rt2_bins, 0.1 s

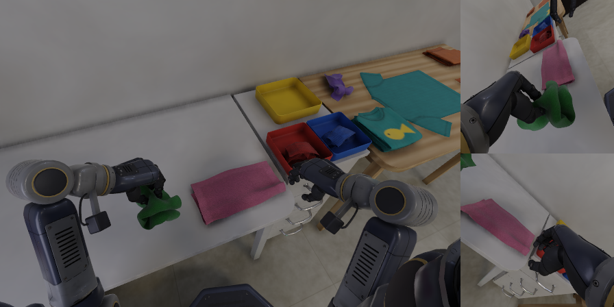R 366 -212 877, 19 9 -98, 89 40 21, 32, tips 15 23 124, 21 71 125, 4 70 125, -13 71 122, -27 73 109. L 378 151 887, 6 -8 -99, -60 80 -10, 12, tips 12 -21 124, 21 -48 125, 6 -49 126, -12 -48 122, -28 -49 109. Base. Head -6 52. Camera 109 -5 1370, 62 -6 -78, -10 -100 0

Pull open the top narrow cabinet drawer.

0 128 127 128 128 128 128 170 128 128 128 128 128 128 128 128 128 128 128 128 128 128 128 128 127 128 128 128 128 254 128 128 128 128 128 128 128 128 128 128 128 128 128 128 128 128 106 116 128 128
